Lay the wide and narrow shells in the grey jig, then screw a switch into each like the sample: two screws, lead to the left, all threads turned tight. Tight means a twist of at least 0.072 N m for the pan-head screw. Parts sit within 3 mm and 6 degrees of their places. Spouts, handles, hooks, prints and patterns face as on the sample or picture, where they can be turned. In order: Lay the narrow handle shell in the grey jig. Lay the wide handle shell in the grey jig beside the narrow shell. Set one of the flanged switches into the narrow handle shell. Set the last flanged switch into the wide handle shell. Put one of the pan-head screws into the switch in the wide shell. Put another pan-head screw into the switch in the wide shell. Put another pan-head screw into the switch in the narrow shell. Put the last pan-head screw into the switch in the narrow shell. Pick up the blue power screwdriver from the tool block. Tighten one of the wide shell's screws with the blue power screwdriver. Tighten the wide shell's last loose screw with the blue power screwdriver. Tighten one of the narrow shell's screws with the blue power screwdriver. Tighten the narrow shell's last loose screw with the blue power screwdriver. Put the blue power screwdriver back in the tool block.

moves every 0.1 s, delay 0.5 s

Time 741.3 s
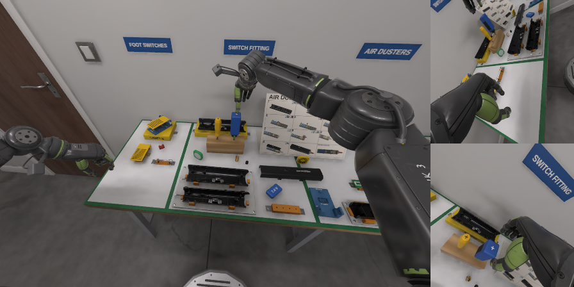C545 R522590397496600503511498599066t515506624i521587625m504587626r487587621l472590609e566543307 L397620337500600500417500444018t515476624i515430625m506457574r490460566l478461560e366559253

done
